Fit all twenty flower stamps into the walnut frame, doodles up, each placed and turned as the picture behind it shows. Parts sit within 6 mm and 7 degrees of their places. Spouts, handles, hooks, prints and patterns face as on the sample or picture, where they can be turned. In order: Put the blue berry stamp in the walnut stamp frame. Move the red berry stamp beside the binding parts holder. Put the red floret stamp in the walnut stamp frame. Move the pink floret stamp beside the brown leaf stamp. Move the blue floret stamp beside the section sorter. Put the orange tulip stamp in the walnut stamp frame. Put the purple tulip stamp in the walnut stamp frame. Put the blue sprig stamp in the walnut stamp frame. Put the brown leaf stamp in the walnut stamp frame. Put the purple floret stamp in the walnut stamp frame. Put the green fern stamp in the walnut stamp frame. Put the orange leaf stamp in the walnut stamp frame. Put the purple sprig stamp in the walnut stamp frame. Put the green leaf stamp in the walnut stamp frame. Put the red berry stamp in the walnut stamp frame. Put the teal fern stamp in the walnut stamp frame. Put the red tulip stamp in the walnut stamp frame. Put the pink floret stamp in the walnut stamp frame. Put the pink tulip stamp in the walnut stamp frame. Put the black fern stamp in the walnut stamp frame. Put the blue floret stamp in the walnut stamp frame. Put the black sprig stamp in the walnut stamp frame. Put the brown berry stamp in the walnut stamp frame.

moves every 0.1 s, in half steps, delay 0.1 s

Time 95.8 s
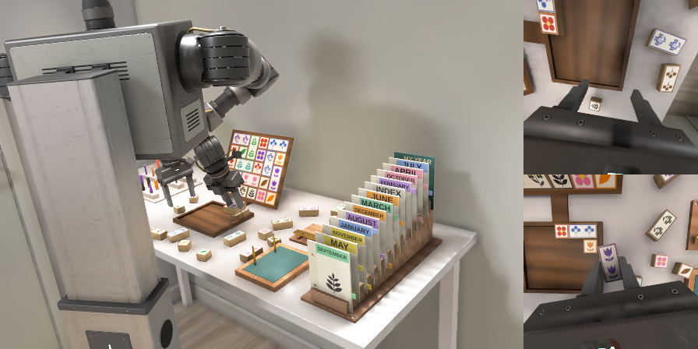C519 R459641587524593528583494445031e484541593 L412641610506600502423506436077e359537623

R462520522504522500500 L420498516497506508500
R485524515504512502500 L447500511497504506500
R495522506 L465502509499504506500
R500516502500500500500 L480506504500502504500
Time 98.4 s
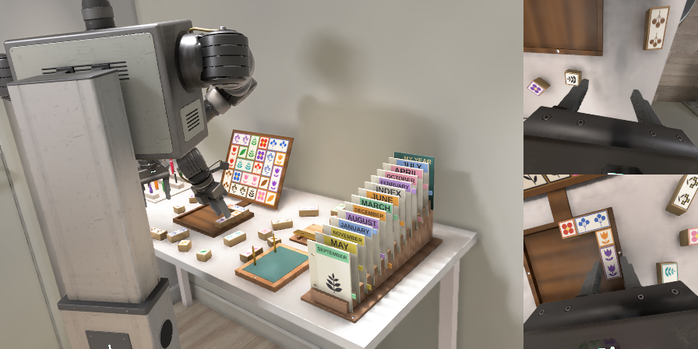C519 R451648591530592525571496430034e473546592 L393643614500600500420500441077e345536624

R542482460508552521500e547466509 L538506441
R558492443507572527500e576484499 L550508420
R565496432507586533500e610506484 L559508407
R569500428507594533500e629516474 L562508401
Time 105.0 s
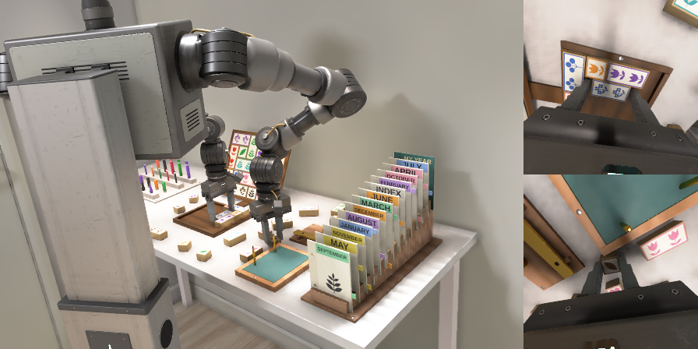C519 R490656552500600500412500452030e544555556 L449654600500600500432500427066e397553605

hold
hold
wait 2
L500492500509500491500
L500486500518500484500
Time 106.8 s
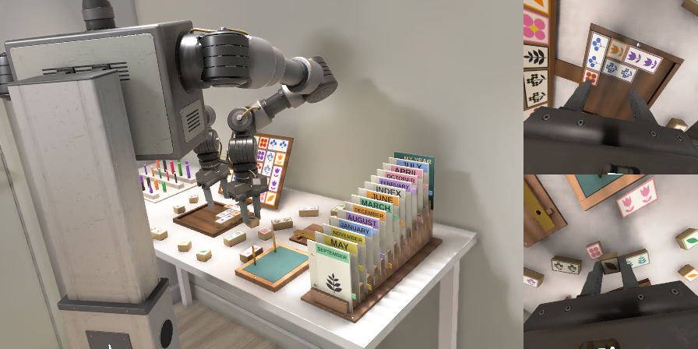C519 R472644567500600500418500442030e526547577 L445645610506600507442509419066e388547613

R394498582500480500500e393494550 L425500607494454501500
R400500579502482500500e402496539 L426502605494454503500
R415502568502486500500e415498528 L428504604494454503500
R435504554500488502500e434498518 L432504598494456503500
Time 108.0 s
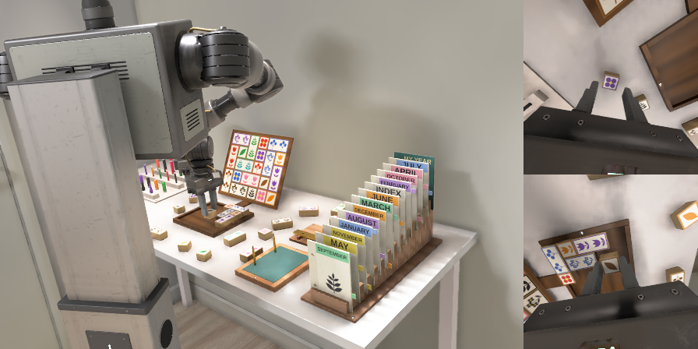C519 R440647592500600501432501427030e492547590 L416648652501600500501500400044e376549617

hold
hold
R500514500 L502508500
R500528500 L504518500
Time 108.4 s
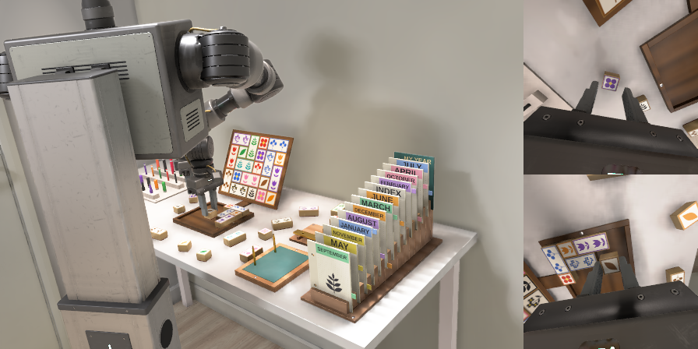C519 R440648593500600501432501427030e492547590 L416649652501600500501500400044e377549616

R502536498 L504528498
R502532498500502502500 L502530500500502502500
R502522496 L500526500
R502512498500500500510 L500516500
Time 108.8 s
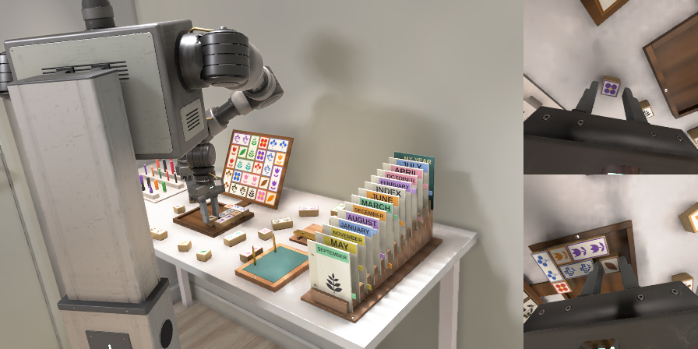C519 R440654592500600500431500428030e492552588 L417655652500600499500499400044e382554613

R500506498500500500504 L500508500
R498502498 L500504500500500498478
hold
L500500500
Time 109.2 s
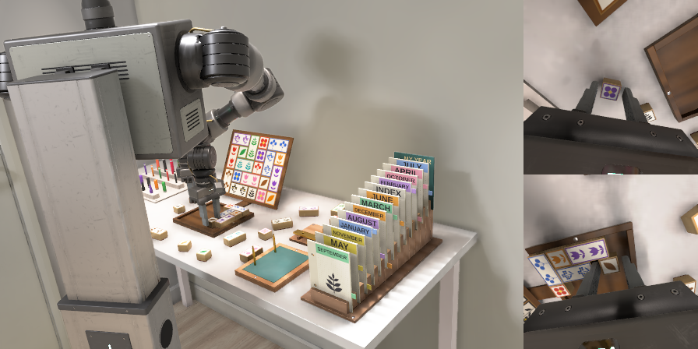C519 R440655592500600500431500428034e492553588 L416656652500600500500500400039e382554612

hold
hold
hold
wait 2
R500490500516500483500
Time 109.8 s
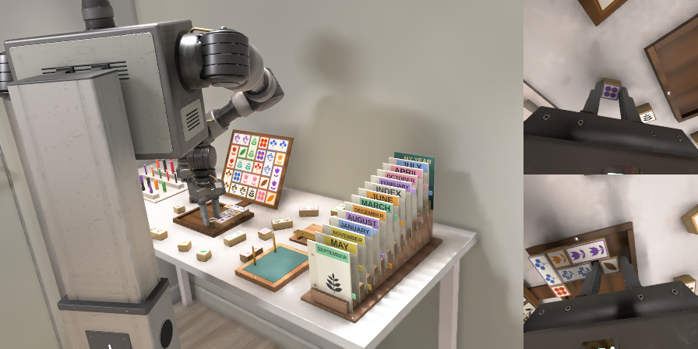C519 R440655592500600500431500428034e492553588 L417656652501600500500500400030e382554612

R502484500529500471500
R502486504526498476500
R505494509
R513502513502500496500
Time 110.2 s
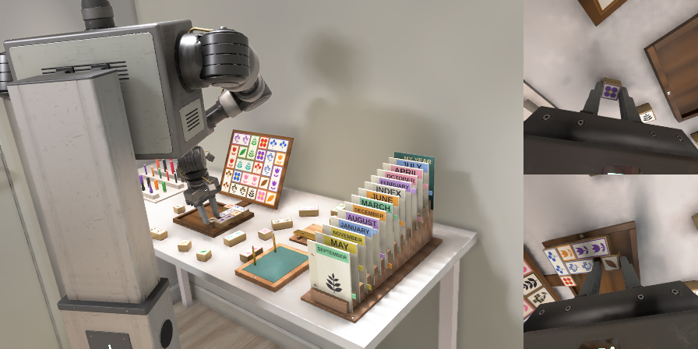C519 R440652592513598514433519429034e483552590 L416656652501600500500500400030e382554612

R517500514 L504498500
R509482507e503482506 L504488500
R502464500e503468510 L500476498502498500500
R506458497 L505468488500494500500
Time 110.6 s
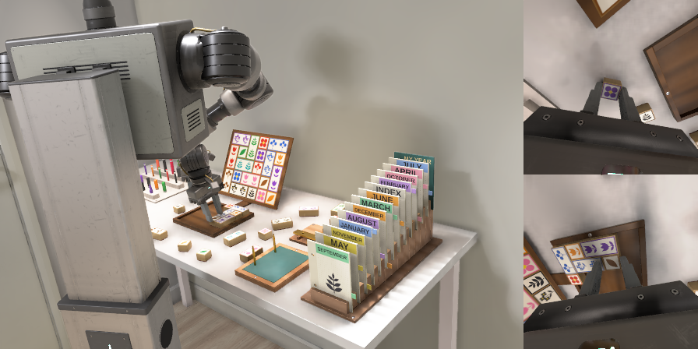C519 R443649594514598514433520429034e484549591 L417654652500600500500500400030e380553614

R524464496498500502540 L514466475500486500500
R554474499498500504540 L532470455500474500500
R582484502496498504540 L550474437500462500500
R606494502496498504528 L566478416498450502500
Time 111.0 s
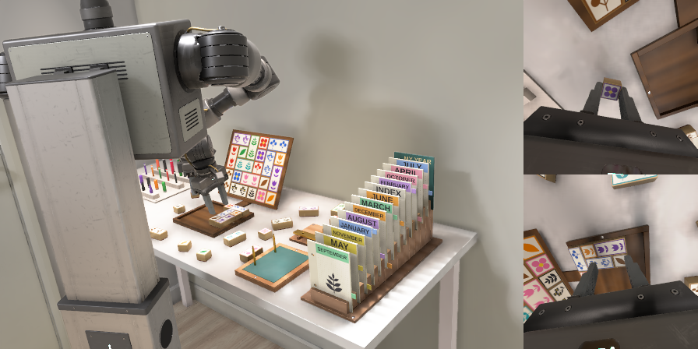C519 R450644594513598513433518428055e490544591 L421649646500600501513500401030e377550616

R622500502494496503500e628476468 L574480401498440502500
R631502500495496506500e633476454 L576484395500438500500
R634504503495496506500e632478444 L574486399500440500500e542508480
R635506501493498505500e621482435 L563490414500448500500e548494482
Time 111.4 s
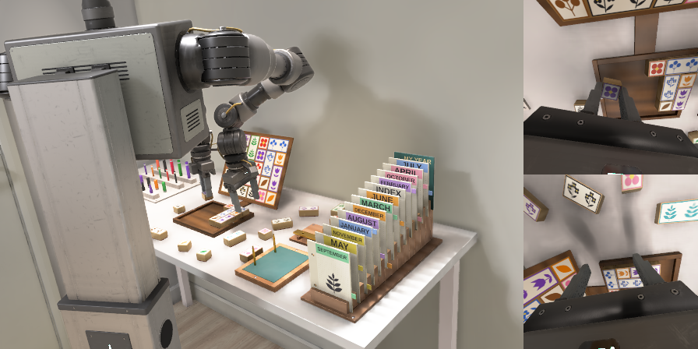C519 R474644595509599510434514426076e514540585 L435645626500600500550500414030e380552614

R634508503493498505500e609482432 L549494432500458500500e544492484
R633508501493498505500e597482429 L533502453500470500500e530502485
R632508503496496504500e585488428 L519508472498482500500
R632506503496496504500e578498423 L507514487498492500500
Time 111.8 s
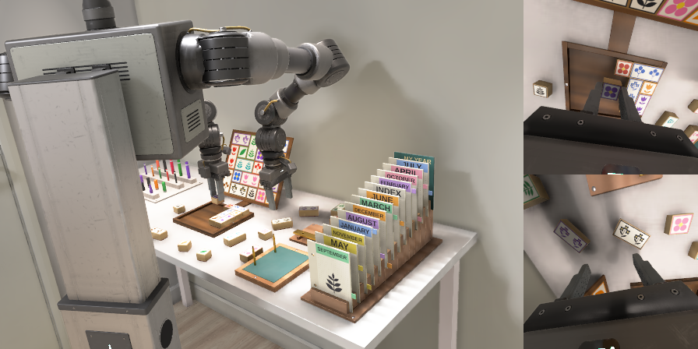C519 R504646595505600506435508424076e541536568 L445645613500600500572500430030e389552610

R632504503495496506500e567500426 L502516496
R628504502495498506500e552494439 L500512498
R622504502496498504500
R604502502496498504500
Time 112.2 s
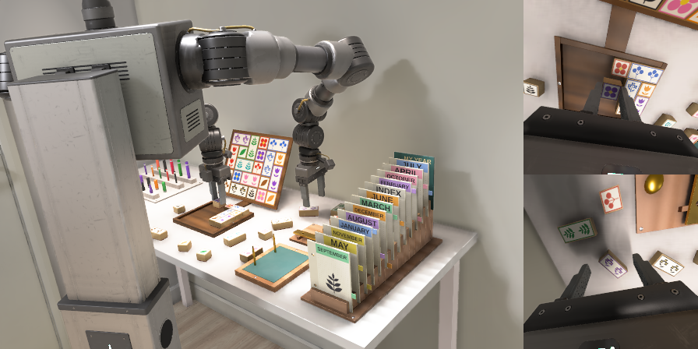C519 R527647595502600503436503423076e550535558 L445647613500600500572500431030e390554609

R582502502496498502500e517508473
R556502501498498502500e512512479
R534506499
R516508502
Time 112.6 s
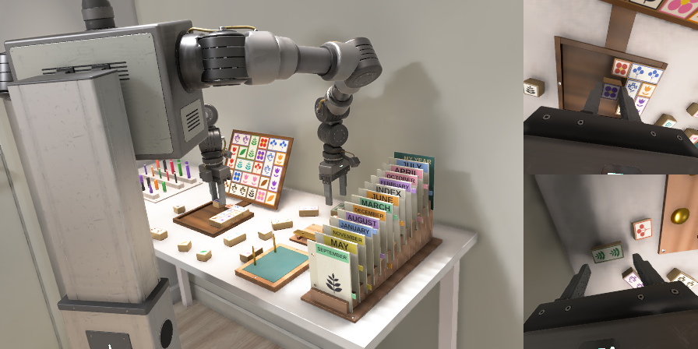C519 R542647596500600500437500422076e554536552 L445647613500600500572500431030e390554609

R504510500
hold
R498502500
hold
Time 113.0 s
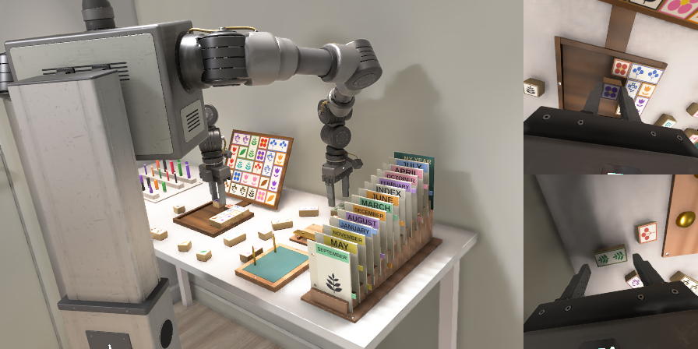C519 R543649596500600500437500422076e554537551 L445647613500600500572500431030e390554609

hold
R500510498 L500512500500498500500
R500520498 L500526500
R502528498 L500534500
R500528498 L500532502
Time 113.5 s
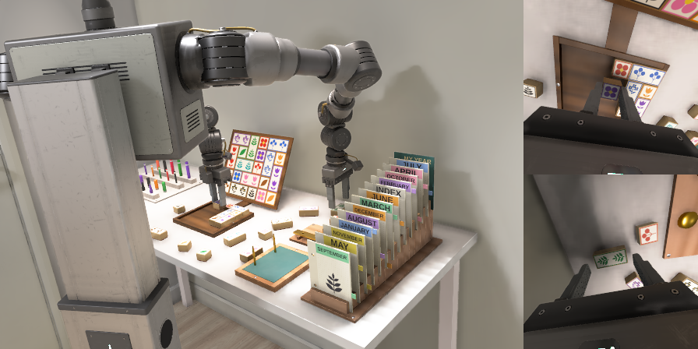C519 R543651596500600500437500422076e554539552 L445649613500600500573500432030e391555608

R500524498 L502524502
R500516500 L502514502502500500510
R500508500 L500504500502500500504
R500504500500500500478 L500500500
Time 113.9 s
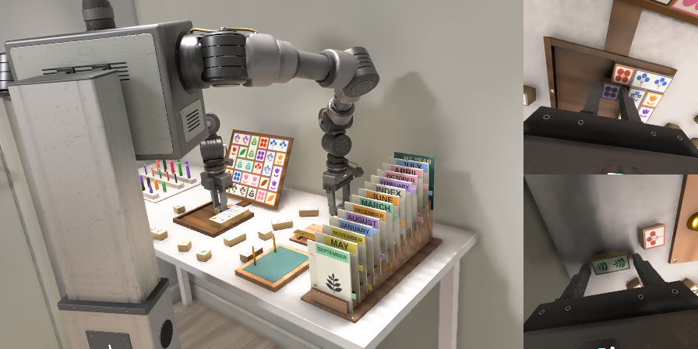C519 R544656595500600500438500422076e552542552 L446654613500600500573500432030e392558606

hold
R498500500
hold
hold
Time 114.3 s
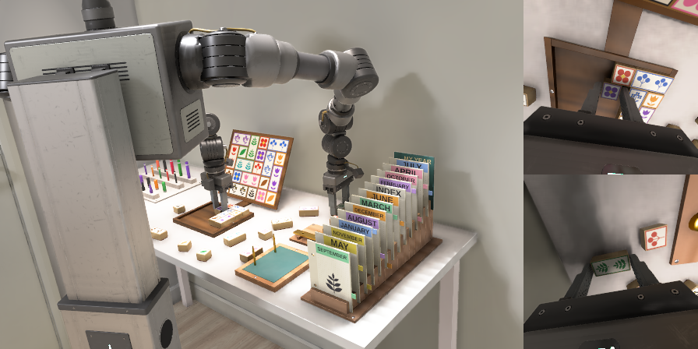C519 R543656595500600500438500422062e552543553 L446654614500600500573500432034e392558606

hold
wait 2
L500492500483500484500
R500498500 L500486500471500469500
R498488502 L500488500476500474500
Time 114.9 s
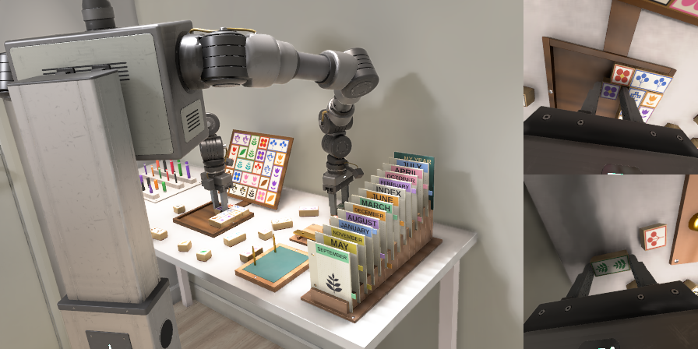C519 R544656595500600500437500422062e552542552 L446653613506600494573492432034e385558609

R494474501 L505496492
R486464497 L513500487
R475460490 L515500485500500500500
R447460487 L509486493
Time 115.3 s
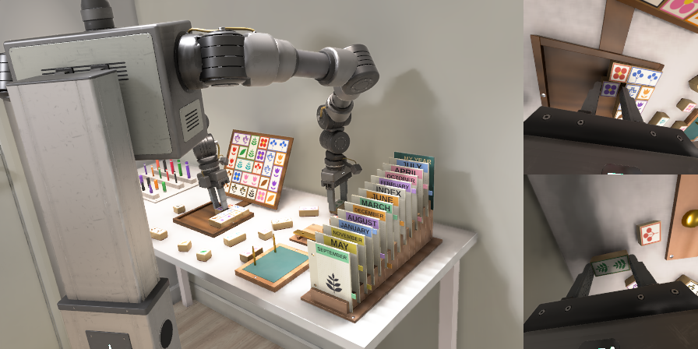C519 R542652596500600500437500422062e553540552 L447653612514598487571480433034e383559610

R417464486498502500500e497480510 L496470500
R387470485e483488529 L488462495500496500500
R367478487498502500500e470500543 L484468478500492502510
R360488493500504500500e454514556 L476478454502488504500
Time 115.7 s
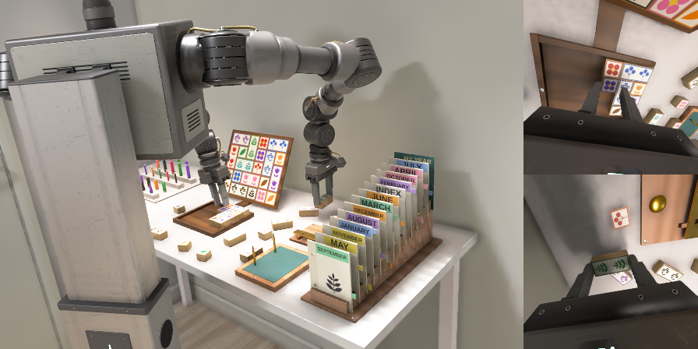C519 R524644592500600500437500423062e552536555 L447647610514598487573481434034e381557612

R359494501e439518568 L470484433503484508500
R358498510e424520577 L460490410503476510500e480506504
R359498521500502502500e412520580 L452498395505472511500e497490506
R362498533500504500500 L445502386505470513500e514480503
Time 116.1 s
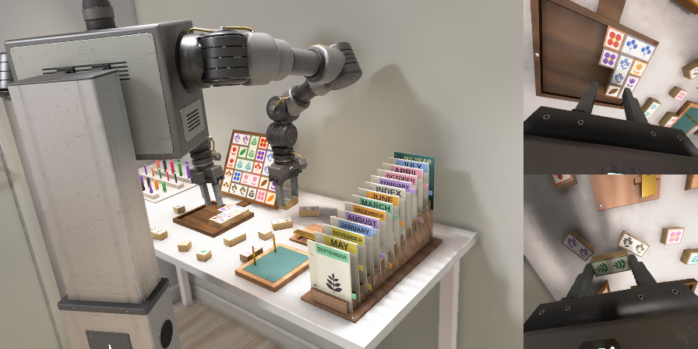C519 R500643593500600500435500424062e542539566 L442644598511599490580485442044e377558613

R365498541500504500500 L445504382505468513500e534480497
R368500552 L448506389505468511500e547486488
R374500560500502500500 L452508395505470511500e558490479
R379500567500504500500 L458508410505476509500e557500473
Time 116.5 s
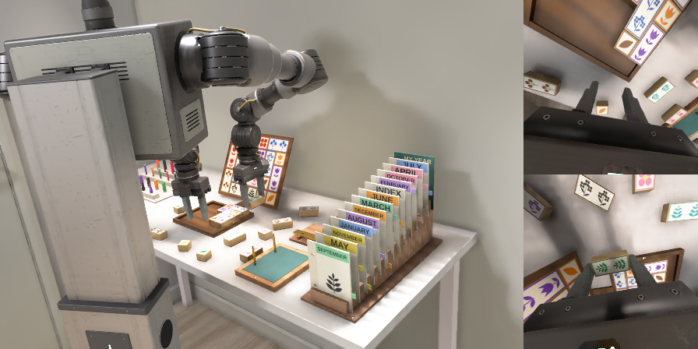C519 R469643602500600500433500425062e515543584 L430645574505600497592494462044e385554611

R389500570 L465508426503480508500
R408502563 L475510449503486506500
R431502554 L487510469502492504500
R456506538502502500500 L495512485
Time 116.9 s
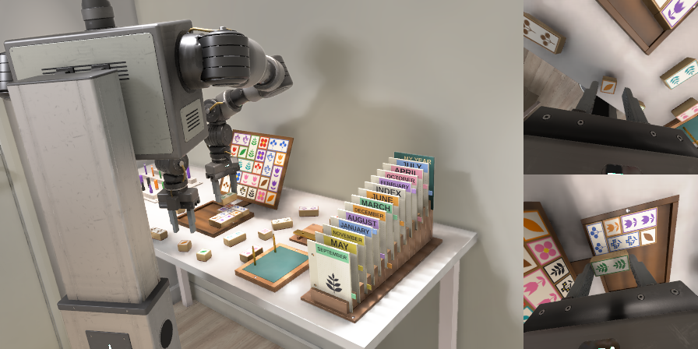C519 R450643614500600499432500427062e497544590 L424647561501600500596499473044e391557607

R473510526 L499510494500498500500
R487516511 L500506500
R496518504
R500512500
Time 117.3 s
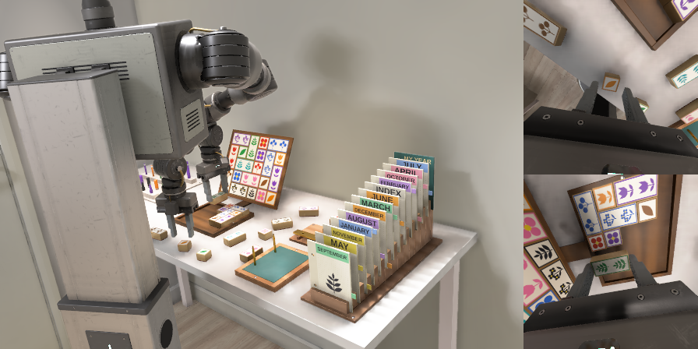C519 R443645620500600500431500427062e488546591 L423649559500600500597500475044e391559606

hold
hold
R502514500 L500510498
R502526500 L500520498
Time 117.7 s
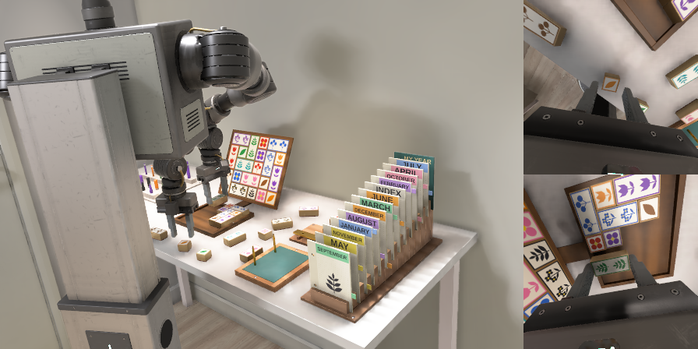C519 R443647620500600500431500427062e487547591 L423649559500600500597500475044e391559606

R502534498 L498528498
R502532498 L498530500
R504524500 L500524500
R504512500500500500510 L500516498
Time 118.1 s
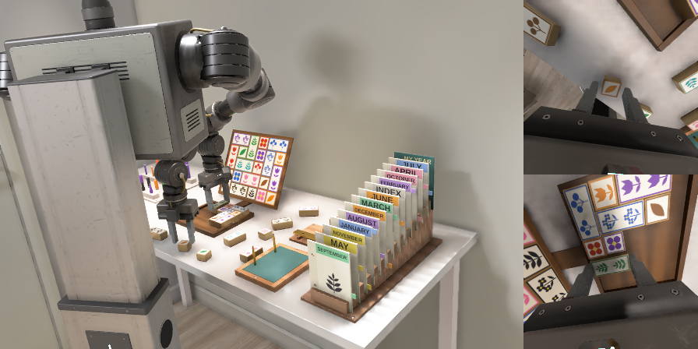C519 R444654620500600500431500427062e486552589 L423655559500600500597500475044e390563604

R504506500500500500504 L500508500
L500504500500500500478
L500502502
hold
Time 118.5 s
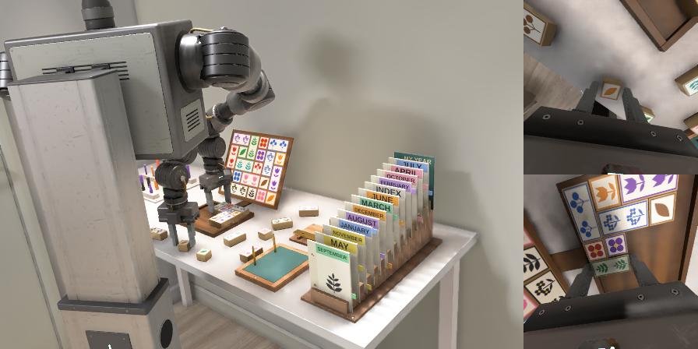C519 R445655620500600500431500427066e486553589 L423656559500600500597500475038e390564604

hold
hold
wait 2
R500484500
R502470498 L500498500
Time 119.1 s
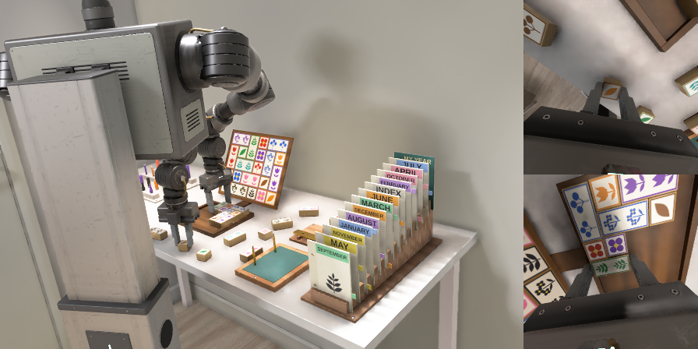C519 R445655620500600500431500427066e486553589 L423656559500600500597500475030e389564604

R513456493500496500500 L500488500
R527450487500494500478e548458505 L502476502500502500500
R552442477500488500500e570450501 L509468509500506500500
R576440465498482500500e593448491 L516466518500512502500
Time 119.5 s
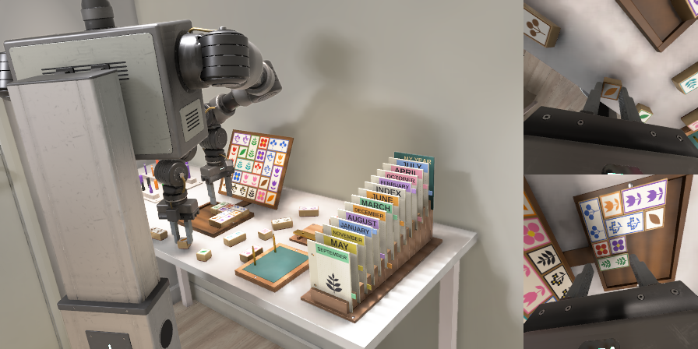C519 R450644617500600501435501424051e495544590 L423652560500600500596500473030e390561605

R603440456498476500500e617446477 L531468535500522502500
R620442447498472500500e628444464 L543472552500532500500
R630448446500468500500e631444450 L556476570500542500500
R632456446498468500500e624452440 L561478576500546500500
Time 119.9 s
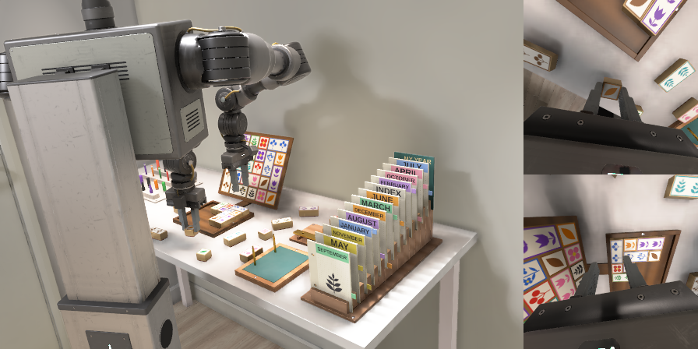C519 R469634609500600500447500415044e513536586 L430647568500600500591500458030e392555607

R633470452498468500500e615464431 L556482570500544498500
R637488457498468500500e606474424 L545490557500536498500
R632512466500470500500e589486426 L530498539500524498500
R627532476500472500500 L520504526500516500500
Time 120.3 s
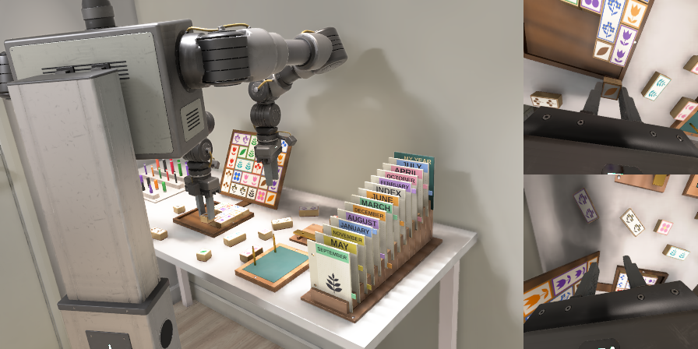C519 R495629600500600500468500405044e536529573 L440644580500600500576500435030e394547609

R607550490500476500500 L509512513
R588556504500480500500 L502516504
R559566510500486500500 L498514500
R533566511500492500500
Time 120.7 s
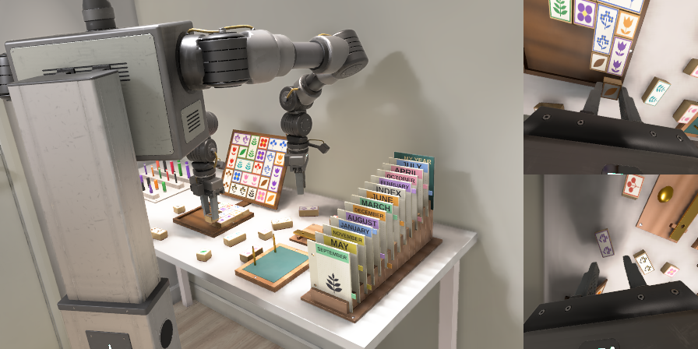C519 R517641599499600500484500401044e548533562 L442647583500600500572500431030e396548608

R513554507500496498500
R504534504
R500516500
hold
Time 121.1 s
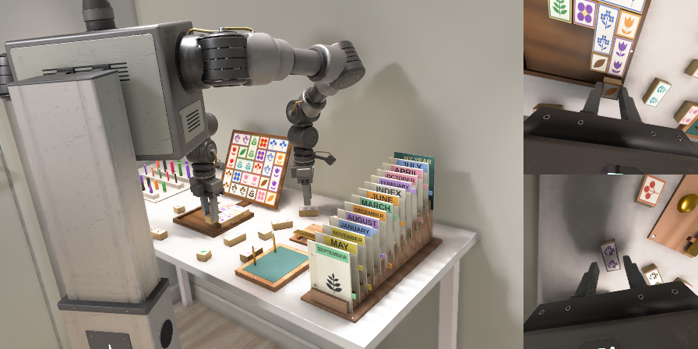C519 R519649600500600500486500401044e546538562 L442647583500600500572500431030e396548608

hold
hold
hold
R500510500 L500510500
R500520500 L500520500
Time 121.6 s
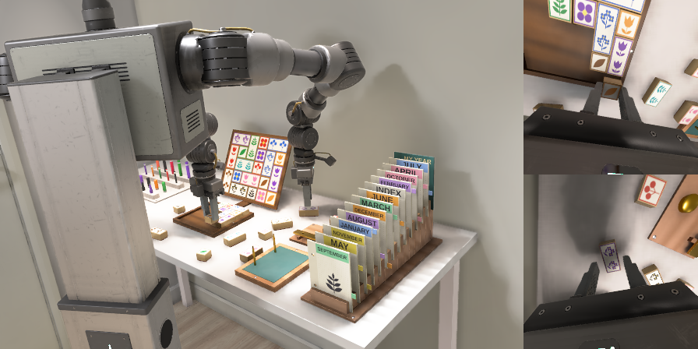C519 R519649600500600500485500401044e545539562 L442648583500600500573500431030e396548608

R500528500 L502524500
R500528500e489516505 L504522502
R498524500e489510507 L502524502
R498516500 L500524502
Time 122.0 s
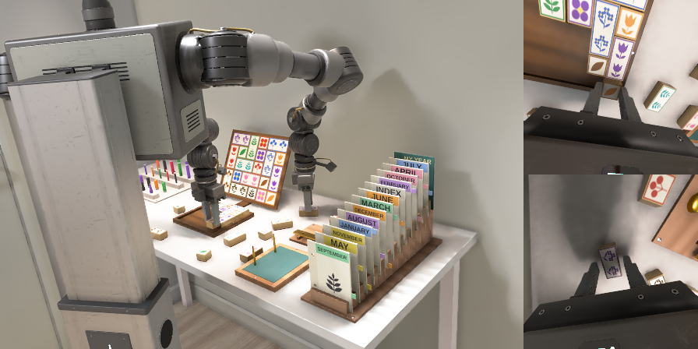C519 R519654600500600500485500401044e544542563 L442652583500600500573500431030e396550607

R500508500 L500516498e495524493
R500504500500502500478 L502506496500500500510e492520495
L502502496500500500504e496514496
R498500500
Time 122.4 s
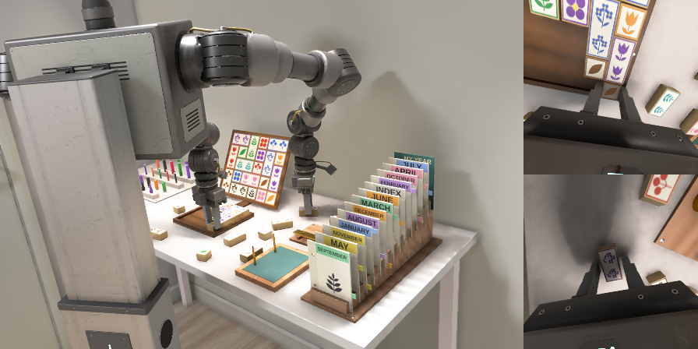C519 R519656600500600500485500401031e543543564 L443655583500600500572500431036e395555605

hold
hold
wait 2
R500488500 L500482500
R498476498500498500500 L500468498
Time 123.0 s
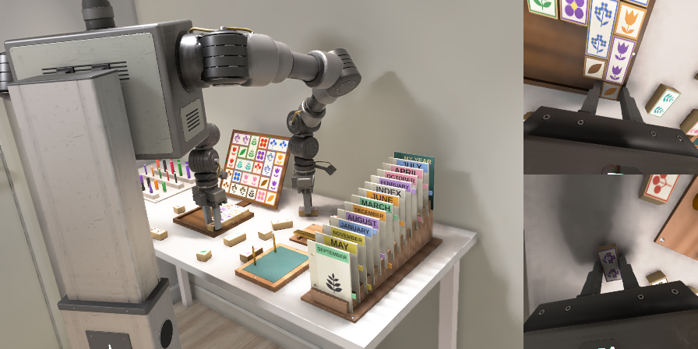C519 R519656600500600500485500401030e543543564 L443655583500600500572500431034e395555605

R489466491500488500500 L499462490500510498500
R474462481500476500500 L496466476498522496510
R448462473500456500500 L496472453499542494500
R422462472500436500500 L494482433497560492500
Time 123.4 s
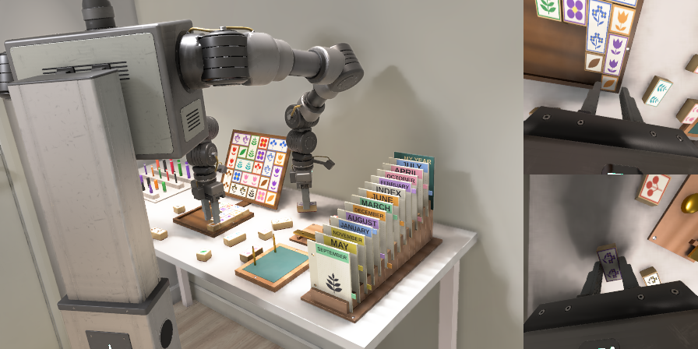C519 R517650598500600500492500400030e545539563 L443648581501600500568499426038e395551607

R393466484500414500500 L492490411499582488500
R371468502500398502500e429474572 L490494399500594484500e507522487
R361472525498390500500e403480585 L490498391502600482500e504540480
R365478543498390500500e396496578 L490500397502596482500e502550476
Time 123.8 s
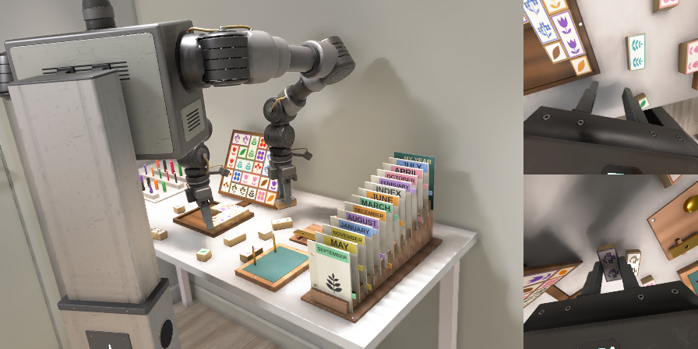C519 R497644595500600501546501411030e538534571 L442646564508600497522495403044e397551606

R370486560500390500500 L492502411504582484500e504544476
R375494566500390500500 L495504429503566486500e499548474
R378498575502388502500 L499508452503544490500e498536480
R382504581502388502500e367504545 L497510470503528494500e499524488
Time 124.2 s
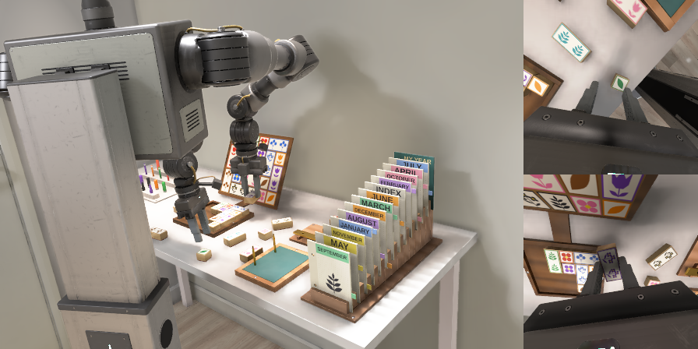C519 R471640606500600499595500468030e515532586 L440646546516598492465498406044e397560601

R388506584502392500500e368512534 L497510486
R394508580502398500500e367514523 L498510496
R411510570502412500500e380518513 L500508500500500500500
R430512558502428500500e405530501
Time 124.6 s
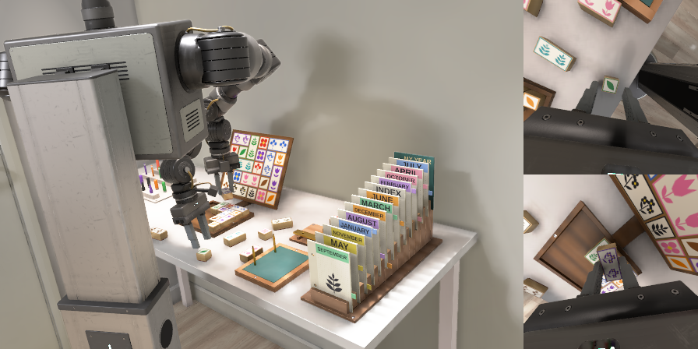C519 R446642623500600499588500547030e482535594 L440648542517598491453500412044e397564599

R456514540502452500500e438538496
R473518526500470500500e459536490
R489518513500486500500e477528492
R496518504500494500500e489522493
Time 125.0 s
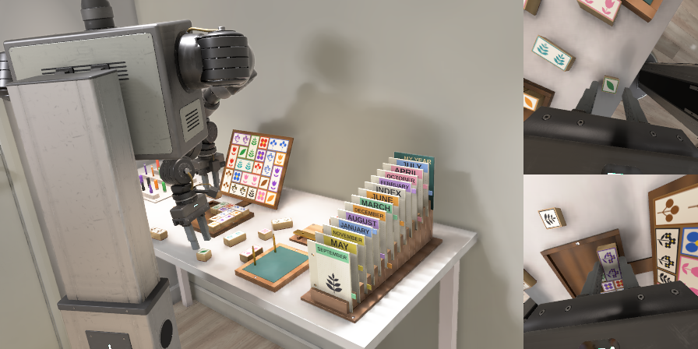C519 R438645631500600500570500572030e471541593 L440648542517598491453500412044e397564599

hold
L500500498
R502500500
hold
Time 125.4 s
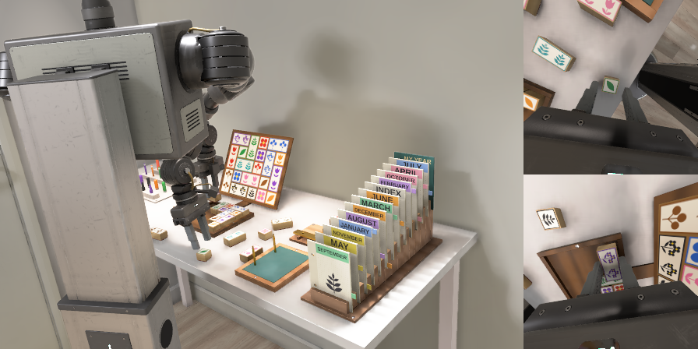C519 R437647631500600500569500573030e471543593 L440648542517598491453500412044e397564599

hold
hold
R500510498 L500510500
R502520496 L500520500e482528494
R505524494 L498528500e471544491
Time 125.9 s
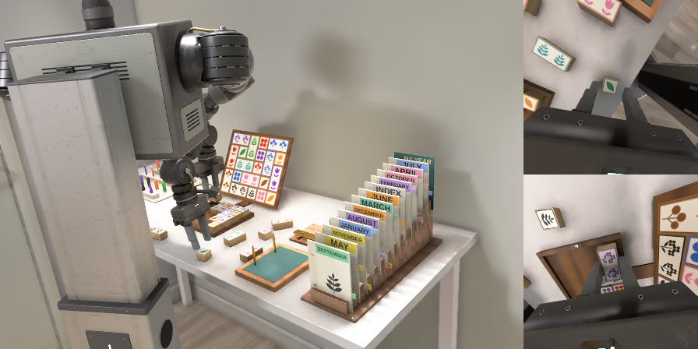C519 R438648631500600500569500573030e471544592 L440650542517598491453500412044e396566599

R504522496 L498530500e475538490
R502522498 L500526500e487522493
R500522498 L500516500e492512497
R502516500 L500508500
